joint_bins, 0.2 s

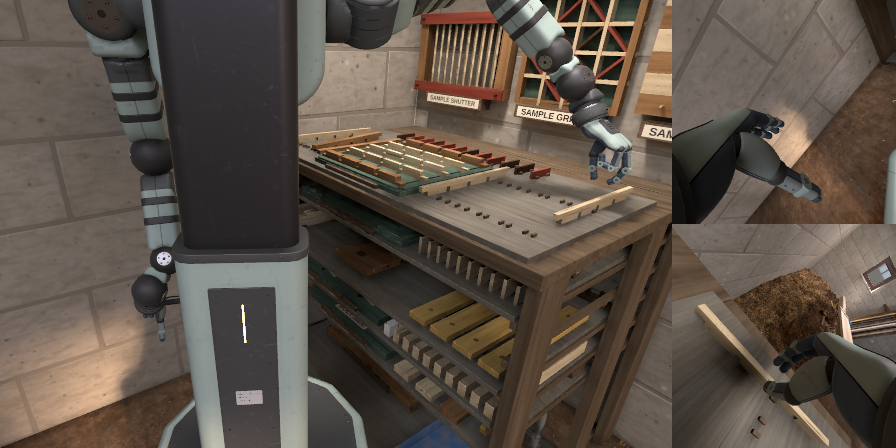R joints 128 53 -67 88 4 -19 76, 44 -723 906, 1 0 -100, -85 -52 -1, 21, tips 12 22 105, 19 56 105, 6 56 105, -8 34 55. L joints 24 1 9 53 34 66 43, 155 257 491, 7 3 -100, -90 -42 -8, 81, tips 13 10 103, 18 -89 104, 3 -89 105, -11 -90 102. Torso joints 768. Base. Camera -739 -89 1150, 91 -9 -40, -9 -100 3

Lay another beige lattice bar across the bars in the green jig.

123 136 134 121 131 127 129 66 128 128 128 128 128 128 128 128 128 128 128 128 128 128 128 128 128 128 128 255 128 128 128 128 128 128 128 128 128 128 128 128 128 128 128 128
